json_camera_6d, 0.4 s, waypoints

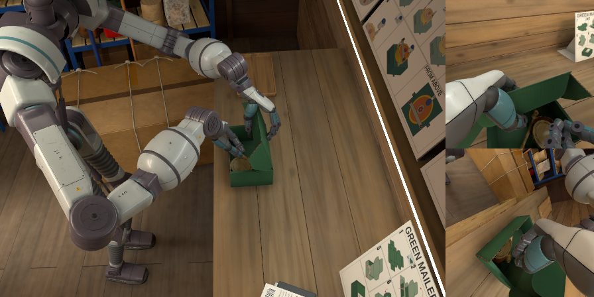R 52 11 1567, 64 64 44, -8 -51 86, 0, tips 21 51 152, 34 64 154, 8 64 154. L 127 -55 1621, -10 93 36, -99 -9 -4, 45, tips 21 -33 153, 34 -97 155, 9 -99 154. Base. Camera 1278, -5 -68 -73
{"right": {"position": [0.052, 0.011, 1.567], "rotation": [-0.768, 0.578, 0.277, -0.076, -0.511, 0.856], "gripper": 0.000, "thumb": [0.021, 0.051, 0.152], "index": [0.034, 0.064, 0.154], "middle": [0.008, 0.064, 0.154]}, "left": {"position": [0.127, -0.055, 1.621], "rotation": [0.008, 0.359, -0.933, -0.995, -0.091, -0.044], "gripper": 0.045, "thumb": [0.021, -0.033, 0.153], "index": [0.034, -0.097, 0.155], "middle": [0.009, -0.099, 0.154]}, "base": [0.000, 0.000, 0.000]}

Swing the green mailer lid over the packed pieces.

{"right": {"position": [0.087, 0.040, 1.606], "rotation": [-0.749, 0.614, 0.249, -0.117, -0.493, 0.862], "gripper": 0.000, "thumb": [0.021, 0.051, 0.152], "index": [0.034, 0.063, 0.154], "middle": [0.009, 0.063, 0.154]}, "left": {"position": [0.128, -0.054, 1.621], "rotation": [0.011, 0.358, -0.933, -0.994, -0.100, -0.050], "gripper": 0.042, "thumb": [0.021, -0.034, 0.153], "index": [0.033, -0.095, 0.155], "middle": [0.009, -0.098, 0.154]}, "base": [-0.001, 0.000, 0.000]}
